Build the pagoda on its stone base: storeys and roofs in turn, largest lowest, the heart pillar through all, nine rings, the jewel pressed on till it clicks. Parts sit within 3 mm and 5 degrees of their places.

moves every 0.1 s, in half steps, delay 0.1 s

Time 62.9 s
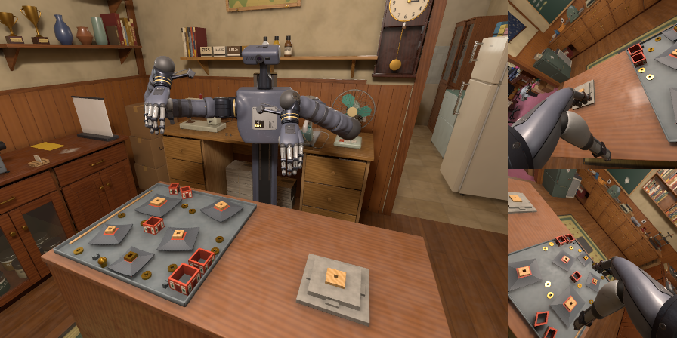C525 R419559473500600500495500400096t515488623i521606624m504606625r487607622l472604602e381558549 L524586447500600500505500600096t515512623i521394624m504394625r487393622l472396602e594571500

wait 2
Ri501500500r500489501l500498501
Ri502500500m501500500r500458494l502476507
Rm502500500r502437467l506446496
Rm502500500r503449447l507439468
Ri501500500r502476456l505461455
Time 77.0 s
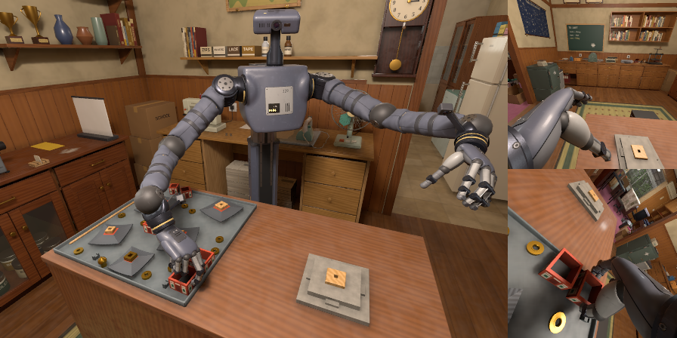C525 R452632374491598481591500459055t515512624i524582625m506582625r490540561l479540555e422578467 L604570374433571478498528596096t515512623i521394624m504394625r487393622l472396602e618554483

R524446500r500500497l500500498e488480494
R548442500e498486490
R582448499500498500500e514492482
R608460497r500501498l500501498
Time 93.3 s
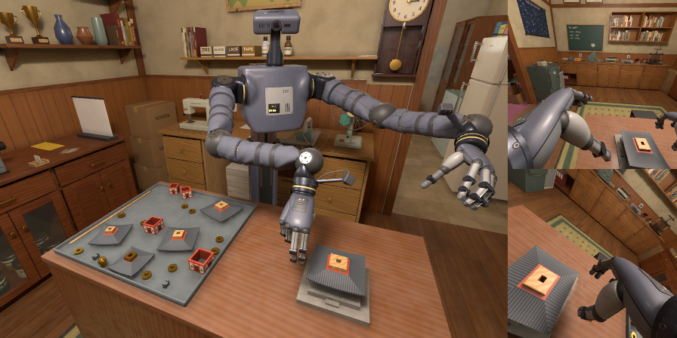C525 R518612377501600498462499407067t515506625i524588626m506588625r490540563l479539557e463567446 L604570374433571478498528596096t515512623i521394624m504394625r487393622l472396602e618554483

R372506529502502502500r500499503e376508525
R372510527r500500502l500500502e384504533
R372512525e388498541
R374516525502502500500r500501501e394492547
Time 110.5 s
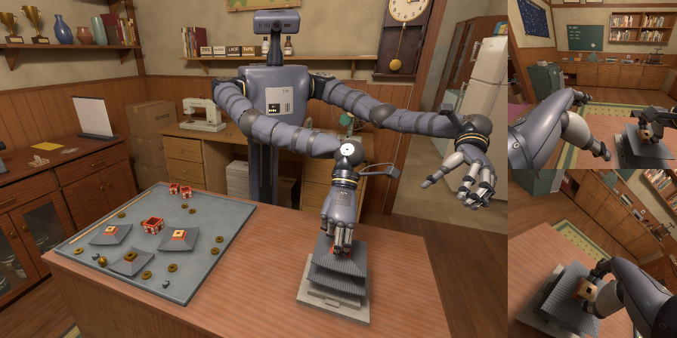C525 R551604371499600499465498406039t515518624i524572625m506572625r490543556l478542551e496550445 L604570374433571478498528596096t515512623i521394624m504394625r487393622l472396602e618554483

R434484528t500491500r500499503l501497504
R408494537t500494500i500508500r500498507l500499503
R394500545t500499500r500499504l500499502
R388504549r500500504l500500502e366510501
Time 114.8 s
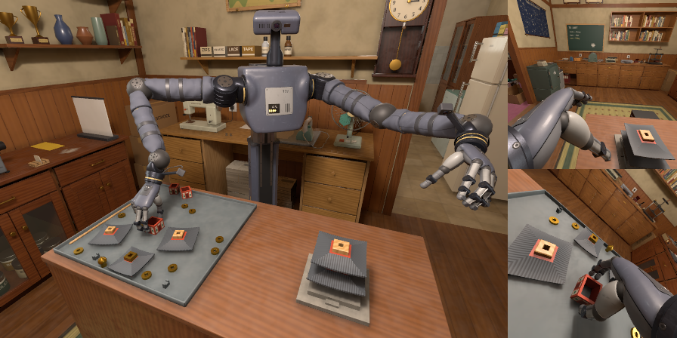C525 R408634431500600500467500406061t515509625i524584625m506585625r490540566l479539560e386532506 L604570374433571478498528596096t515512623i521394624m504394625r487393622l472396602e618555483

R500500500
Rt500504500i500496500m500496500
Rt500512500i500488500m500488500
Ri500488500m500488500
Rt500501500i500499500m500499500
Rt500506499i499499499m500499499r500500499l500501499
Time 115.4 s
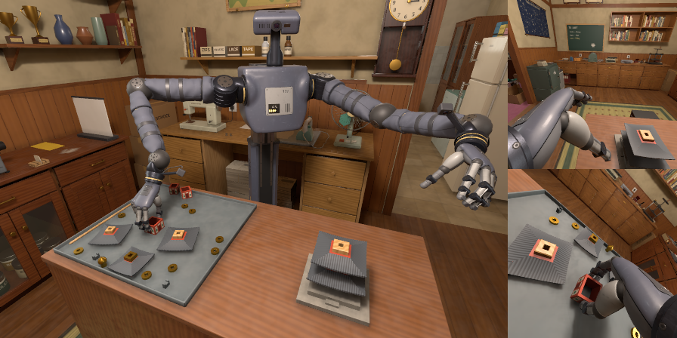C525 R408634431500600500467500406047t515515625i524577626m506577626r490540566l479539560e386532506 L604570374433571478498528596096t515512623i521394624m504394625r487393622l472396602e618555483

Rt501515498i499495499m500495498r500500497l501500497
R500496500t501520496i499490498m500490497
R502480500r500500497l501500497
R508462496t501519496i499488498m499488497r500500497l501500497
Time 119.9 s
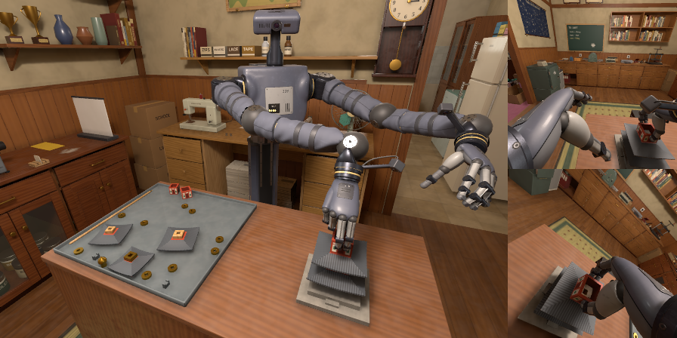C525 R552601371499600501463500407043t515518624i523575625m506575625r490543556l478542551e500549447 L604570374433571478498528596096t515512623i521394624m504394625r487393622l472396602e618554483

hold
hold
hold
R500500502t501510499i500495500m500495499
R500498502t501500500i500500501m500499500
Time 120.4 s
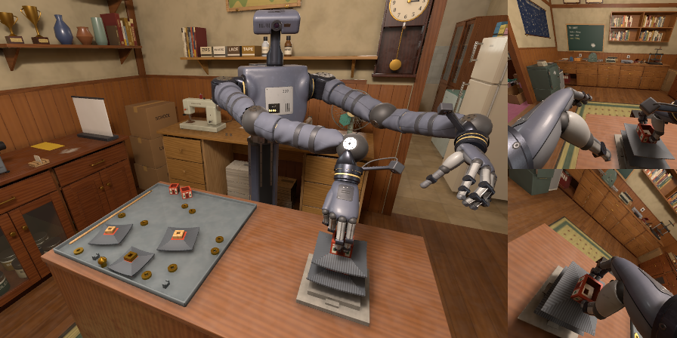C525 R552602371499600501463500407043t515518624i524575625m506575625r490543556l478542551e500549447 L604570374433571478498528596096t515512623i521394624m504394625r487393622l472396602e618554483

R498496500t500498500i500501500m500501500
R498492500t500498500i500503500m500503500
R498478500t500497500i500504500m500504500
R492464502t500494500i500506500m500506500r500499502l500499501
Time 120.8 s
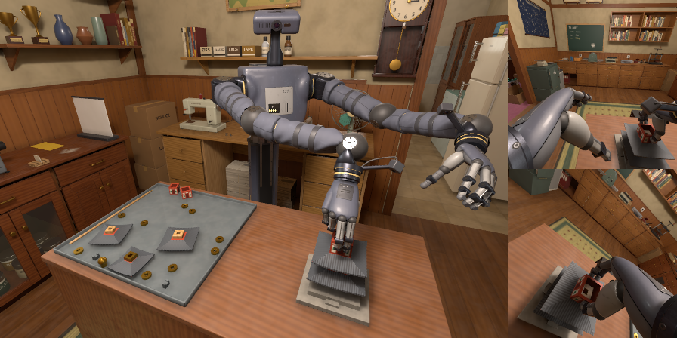C525 R552601371499600501463500407048t515515624i524578626m506578626r490543556l478542551e499548447 L604570374433571478498528596096t515512623i521394624m504394625r487393622l472396602e618555483

R468460512t500495500r500497503l501497503e438486478
R440468524500496500500t500497500r500498506l501498505e398494467
R412482533500492500500r500499504e364506473
R396494541502492498500r500500503l500500502e354512485
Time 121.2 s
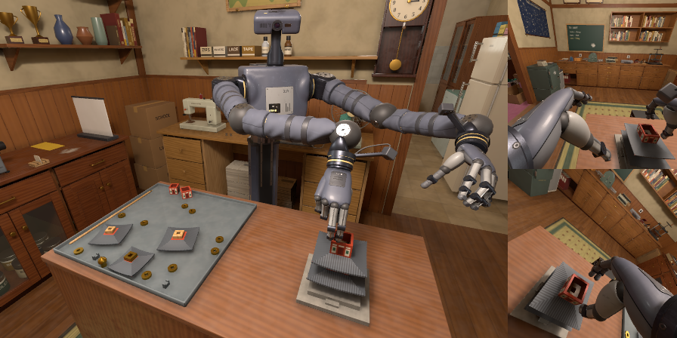C525 R540593375499600499466499406058t515510625i524583626m506583626r490540561l479539555e479547441 L604570374433571478498528596096t515512623i521394624m504394625r487393622l472396602e618554483

R388504545502490498500r500500502l500500503e354514499
R384510547502490500500r500500502e358514513
R384514547502490500500r500500502l500500503e366512525
R384520547502488500500t500501500r500500502e372512537
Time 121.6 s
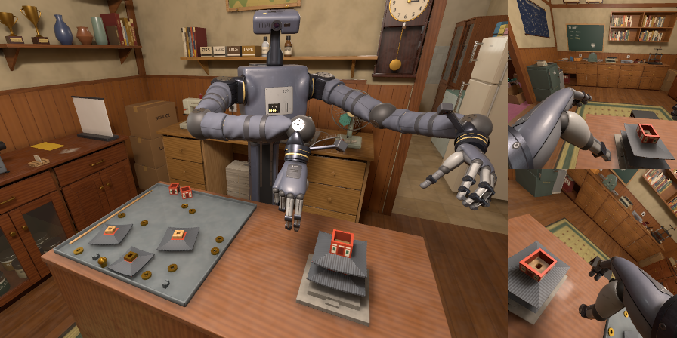C525 R518594384499600500472499404058t515510624i524583626m506583625r490540563l478539558e448550443 L604571374433571478498528596096t515512623i521394624m504394625r487393622l472396602e618555483

R382522547502488500500r500500502e374506549
R382524547502490500500r500500502l501500501e380502559
R386526545500490500500e388496567
R388530545500488500500e393492577
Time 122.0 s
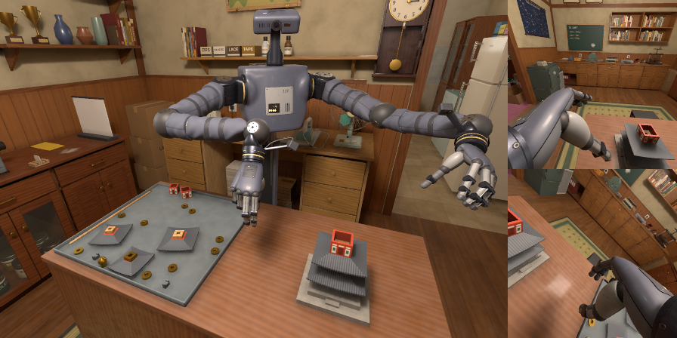C525 R492599394500600500480500402058t515510624i524583626m506583626r490540566l479539559e420550455 L604570374433571478498528596096t515512623i521394624m504394625r487393622l472396602e618554483

R388532545502488500500e403486583
R388534545502490500500e411480589
R388538545500490500500e421474593
R390542543500490500500
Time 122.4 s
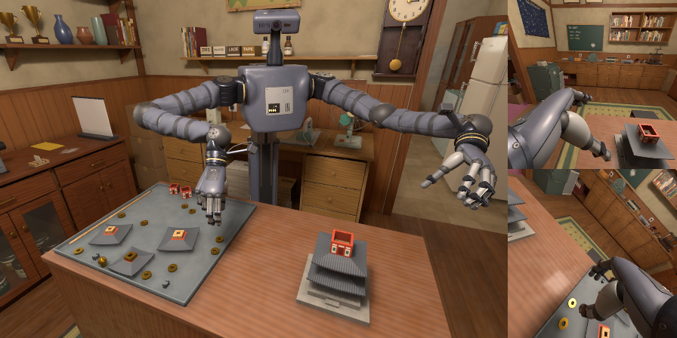C525 R467606404500600500488500401058t515510625i524583626m506583626r490540566l479539560e400546475 L604570374433571478498528596096t515512623i521394624m504394625r487393622l472396602e618554483

R396544541500490500500
R402548539500490500500
R416548533500490500500
R434548526500492500500
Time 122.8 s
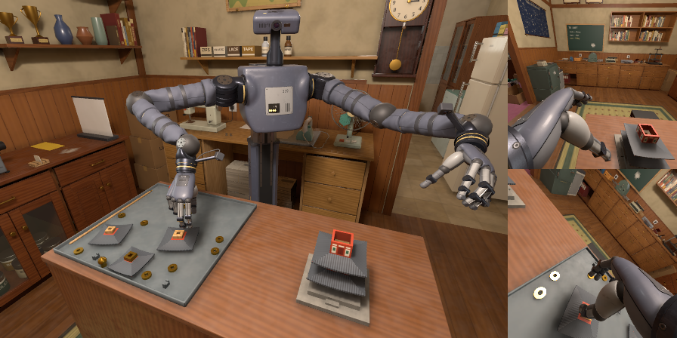C525 R444617412500600500496500400058t515510625i524583626m506583626r490540566l479539560e390540492 L604570374433571478498528596096t515512623i521394624m504394625r487393622l472396602e618554483

R458544516
R478538508
R490522504
R498508502
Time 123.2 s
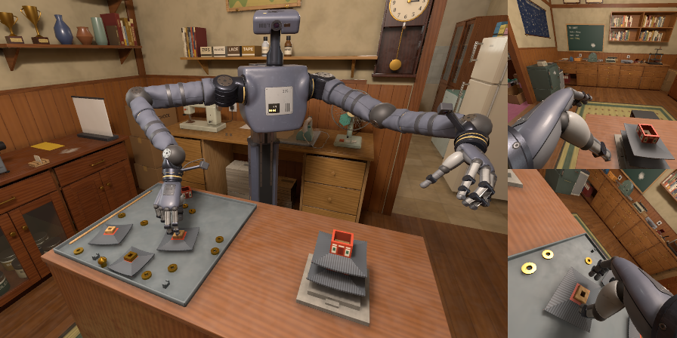C525 R435626415500600500499500400058t515510625i524583626m506583626r490540566l479539560e389539495 L604570374433571478498528596096t515512623i521394624m504394625r487393622l472396602e618554483

hold
hold
R500508500
R500520500
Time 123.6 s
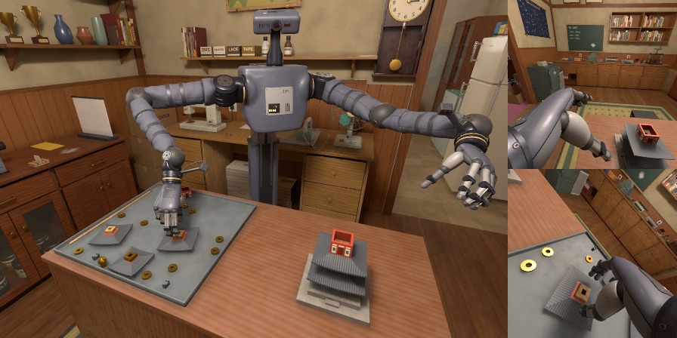C525 R435627416500600500499500400058t515510625i524583626m506583625r490540566l479539560e390539494 L604570374433571478498528596096t515512623i521394624m504394625r487393622l472396602e618554483

R500526500
R502524500
R500520500
R500514500
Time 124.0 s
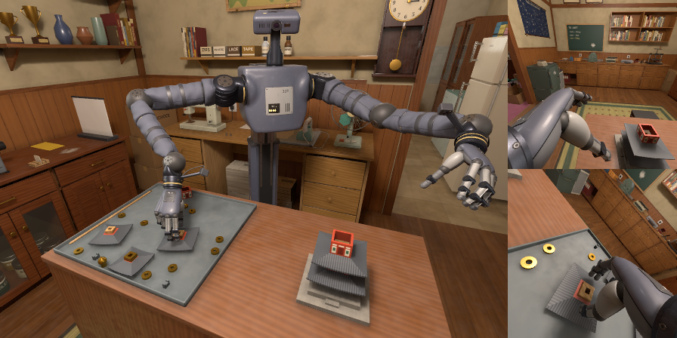C525 R435632415500600500499500400058t515510625i524583626m506583626r490540566l479539560e390541492 L604570374433571478498528596096t515512623i521394624m504394625r487393622l472396602e618554483

hold
R500502500
R500500500
hold
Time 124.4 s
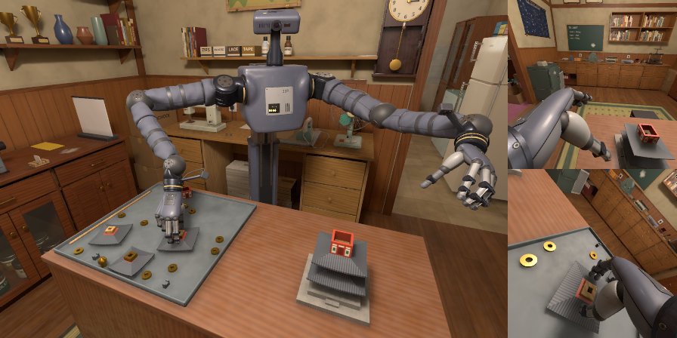C525 R435633415500600500499500400058t515510625i524583626m506583626r490540566l479539560e391542492 L604570374433571478498528596096t515512623i521394624m504394625r487393622l472396602e618554483

Rt500504500i500496500m500496500
Rt500512500i500488500m500488500
Ri500488500m500488500
Rt500511500i500487500m500487500
Rt500510500i500494500
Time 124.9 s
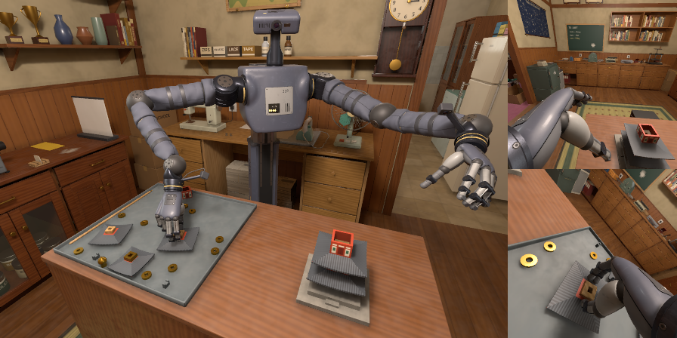C525 R435633415500600499499499400031t515523625i524568626m506569626r490540566l479539560e391542492 L604570374433571478498528596096t515512623i521394624m504394625r487393622l472396602e618554483

Rt500509500i500494500m500494500
Rt500502499i500498499m500498499
Rt501509497i499494498m500495498r500500498l500500498
Rt502517495i499491497m499492496r500500497
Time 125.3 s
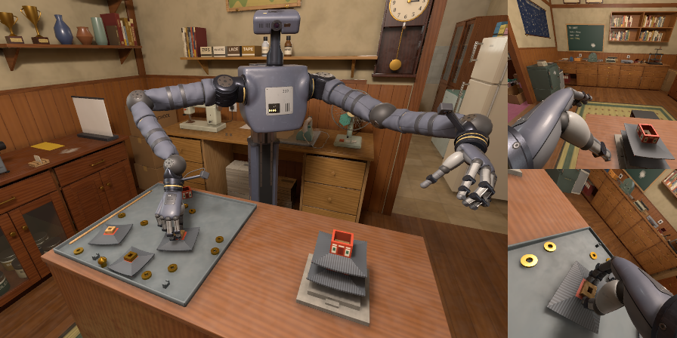C525 R435633416500600500499499400028t515524625i524566625m506567625r490540566l479539559e391542492 L604570374433571478498528596096t515512623i521394624m504394625r487393622l472396602e618554483

Rt502520494i499490497m499491496l501500497
R500496500t502520495i499489498m499491497r500500497
R500480500m500491497r500500497l501500497
R504460498
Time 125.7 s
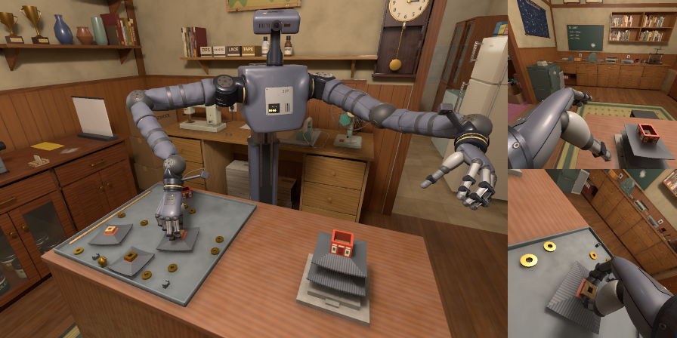C525 R435630415500600500499500400026t515525624i524566626m506566625r491540561l479539555e390541493 L604570374433571478498528596096t515512623i521394624m504394625r487393622l472396602e618554483

R520442492500502500500i498490497r500500497l500500498
R540430484500504500500l500500498
R566426474500508500500r500501497l500500498
R586430465500510500500
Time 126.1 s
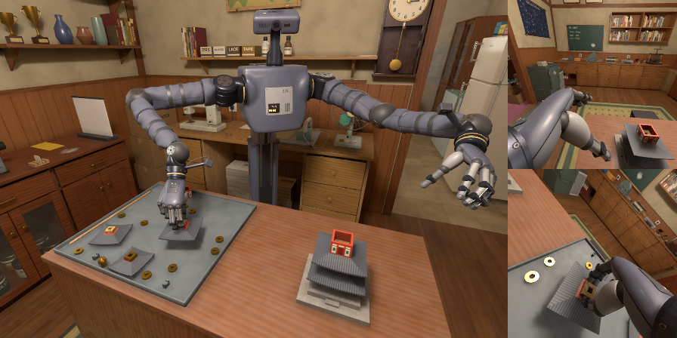C525 R444617412500600499495499400026t515525624i523565626m506565625r491540559l479539553e391541491 L604570374433571478498528596096t515512623i521394624m504394625r487393622l472396602e618554483

R600438459502510500500t501520494l500501498
R608444457502510500500r499501498e553524408
R612450457500510500500
R614454457498512500500
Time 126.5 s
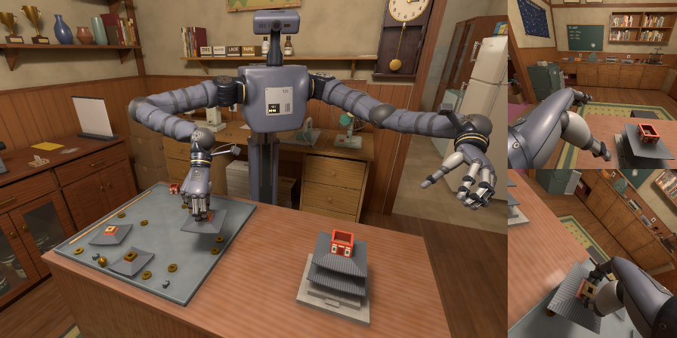C525 R467604403500600500488500401026t515525624i523565626m506566625r490541556l479540551e403547472 L604570374433571478498528596096t515512623i521394624m504394625r487393622l472396602e618555483

R614462457500512500500r500502499l500501500
R614464455500510500500
R616468455500510500500
R618470455498510500500
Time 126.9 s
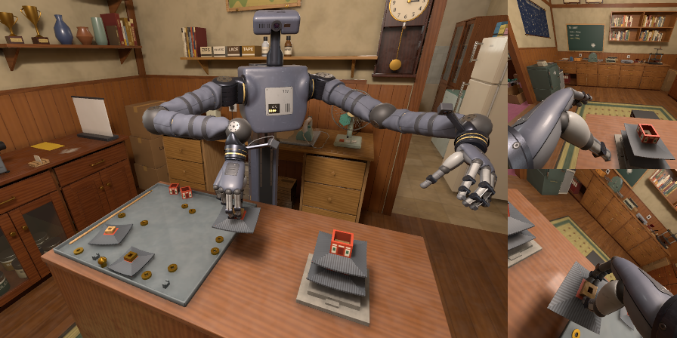C525 R493596393500600500479500402026t514525624i523565626m506566625r490543556l478541551e425550452 L604570374433571478498528596096t515512623i521394624m504394625r487393622l472396602e618555483

R618472455498510500500e622492439
R618474455500510500500e628484449
R620476455500512500500e636486461
R620480455498510500500e642486473
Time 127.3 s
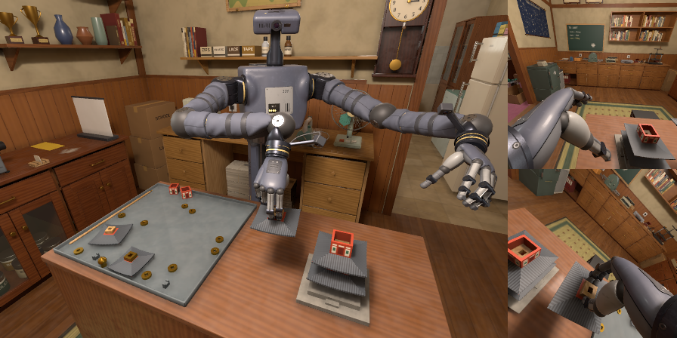C525 R520591383500600501471501404026t514525624i523565626m506566625r490543556l478541551e454548441 L604570374433571478498528596096t515512623i521394624m504394625r487393622l472396602e618555483

R616484455498510500500e640484489
R608488457498510500500e638480503
R592492465498508500500
R574498471
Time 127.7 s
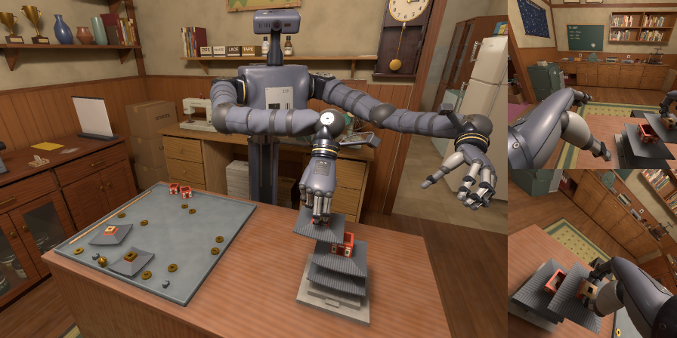C525 R544588374499600501464500407026t514525624i523565626m506566625r490543556l478541551e485544441 L604571374433571478498528596096t515512623i521394624m504394625r487393622l472396602e618555483

R550508480
R528514488
R510512492
hold
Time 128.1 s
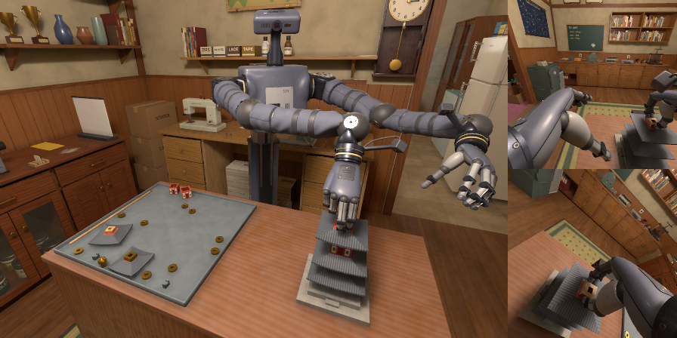C525 R552590371500600500463500407026t514525624i523565626m506566625r490543556l478541551e497543445 L604570374433571478498528596096t515512623i521394624m504394625r487393622l472396602e618554483

hold
hold
hold
R500498500498502500500
R500502500498502496500e492494496
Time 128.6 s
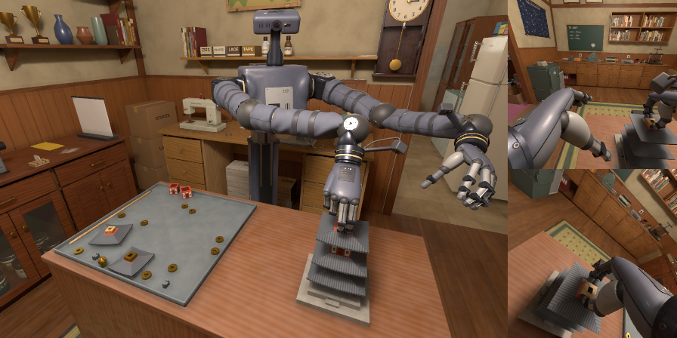C525 R552590371500600500463500407026t514525624i523565626m506566625r490543556l478541551e497543445 L604570374433571478498528596096t515512623i521394624m504394625r487393622l472396602e618554483

R500504500496500494500e482502494
R498506500e486506496
R498508500
R500506500
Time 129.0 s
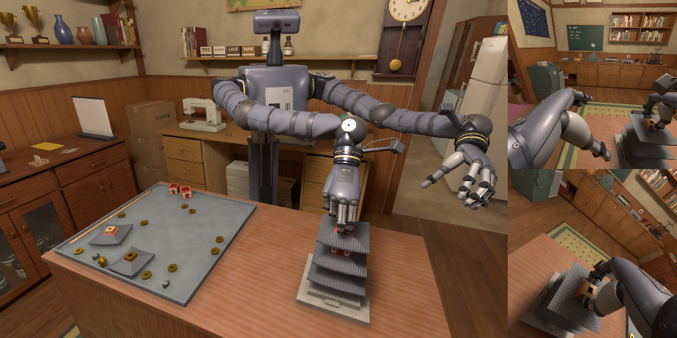C525 R551592370502600497463498407026t514525624i523565626m506566625r490543556l478541551e495544444 L604570374433571478498528596096t515512623i521394624m504394625r487393622l472396602e618555483

R502508502
R500508502
R498506500
R498504500
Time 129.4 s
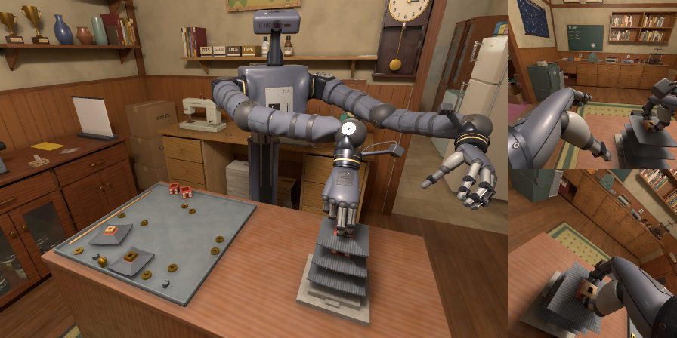C525 R552593371502600498463499407026t514525624i523565626m506566625r490543556l478541551e495545444 L604570374433571478498528596096t515512623i521394624m504394625r487393622l472396602e618554483

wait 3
Rt503520495i499489497m499492498
hold
hold
R500502500
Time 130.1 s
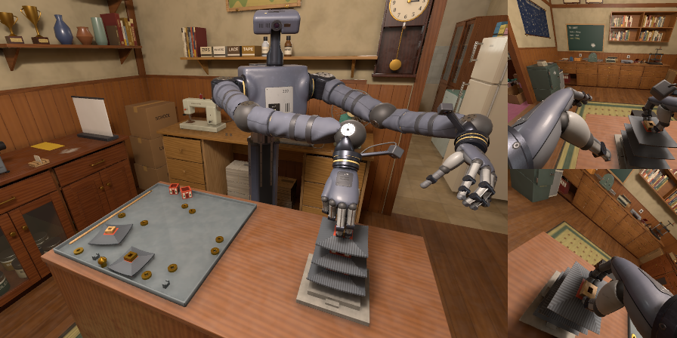C525 R552594371502600497463498407026t515525624i524565626m506565625r490543556l478541551e495545444 L604570374433571478498528596096t515512623i521394624m504394625r487393622l472396602e618554483

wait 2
Rt501510498i499495499m500496499
R500500500t500499500i500499500m500499500
R500498500t500499500i500501500m500502500
R498494500t500498500i500503500m500503500
R490482502t500497500i500504500m500504500
R478472504t500493500i500509500m500508500r500499502l500499502
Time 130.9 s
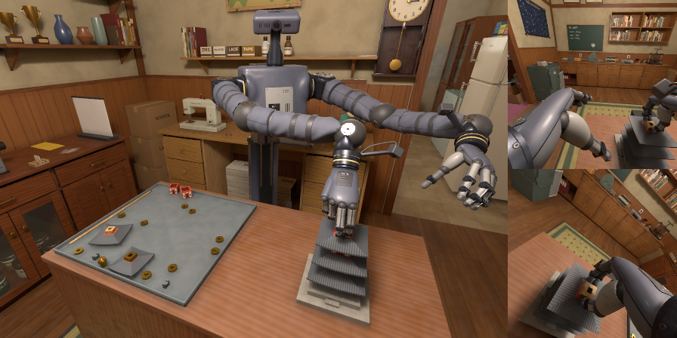C525 R550591371502600498463499407033t514521625i524569626m506569625r490543556l478541551e493544444 L604571374433571478498528596096t515512623i521394624m504394625r487393622l472396602e618554483

R450472510500498500500t500489500i500514500m500513500r500497503l500499504
R422478515500494500500t500492500r500499505l500499503
R398482525500488500500r500499503l501499505
R384484535502486500500r500501505l501499504e354498495
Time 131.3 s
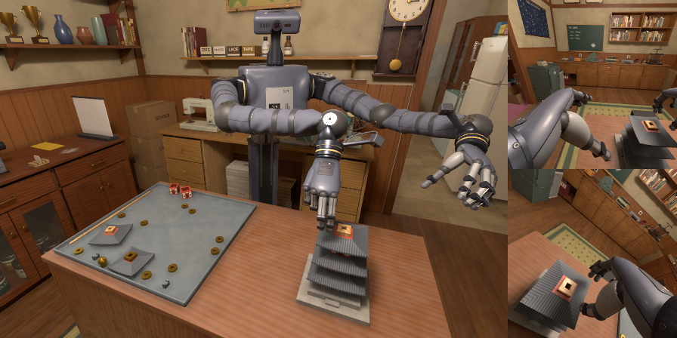C525 R535587374502600497468498405054t514512625i524582626m506581625r490541560l478540555e472544440 L604570374433571478498528596096t515512623i521394624m504394625r487393622l472396602e618554483

R378488543502484500500r500499505l501499504e348496511
R380492549502482500500e356504525
R382498555502484500500t501500500r500500502e362504539
R384502559502484502500r500500501e364496553
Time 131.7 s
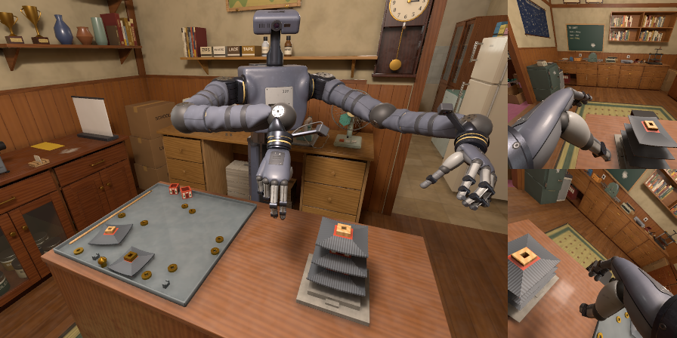C525 R509585384502600497479498402055t515511625i524582626m506581625r490540565l479539559e439544445 L604570374433571478498528596096t515512623i521394624m504394625r487393622l472396602e618554483

R386506563502482502500
R388510567502482500500
R390512571502484500500
R391514573502484502500
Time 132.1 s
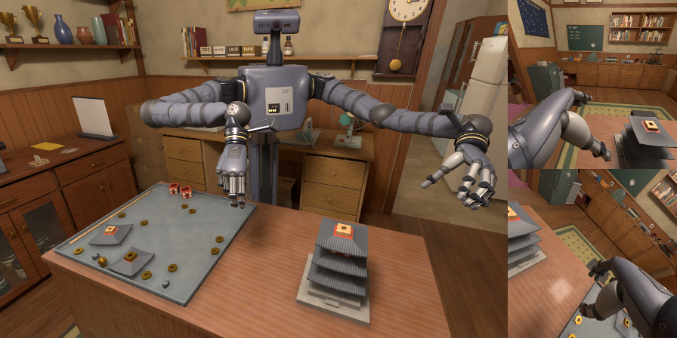C525 R483587399502600498492498400055t515512625i524582626m506581625r490540566l479539559e412544461 L604570374433571478498528596096t515512623i521394624m504394625r487393622l472396602e618554483

R395518575502482502500
R399520579502482500500
R401522581502484500500
R403524583502484500500
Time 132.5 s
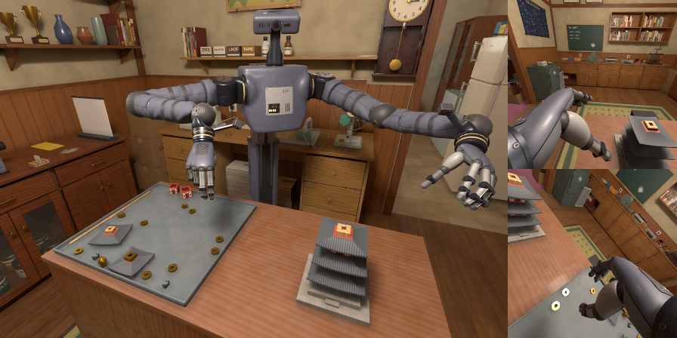C525 R461591416502600499505499400055t515512625i524582626m506581625r490540566l479539559e392539488 L604570374433571478498528596096t515512623i521394624m504394625r487393622l472396602e618554483

R407528585502484500500
R409532589500484502500e473452642
R413534591500484502500e489452638
R417536593502484500500e503448630
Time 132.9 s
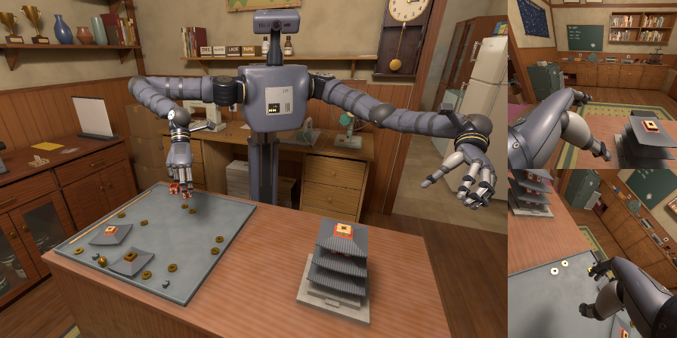C525 R440598436501600499518499402055t515512625i524582626m506581625r490540566l479539559e385528520 L604570374433571478498528596096t515512623i521394624m504394625r487393622l472396602e618554483

R423540595502484500500
R429542598500484500500
R439546602500484500500
R449552604502484500500
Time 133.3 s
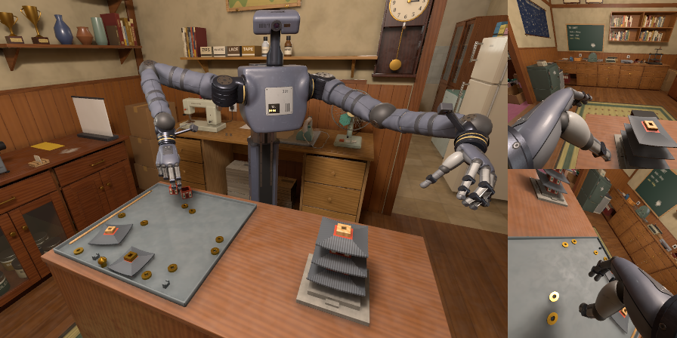C525 R423609461501600499531499405055t515512625i524582626m506581625r490540566l479539559e390513540 L604570374433571478498528596096t515512623i521394624m504394625r487393622l472396602e618554483

R463556604502484502500
R477558602500484502500
R495554588500486500500
R511548574500488500500
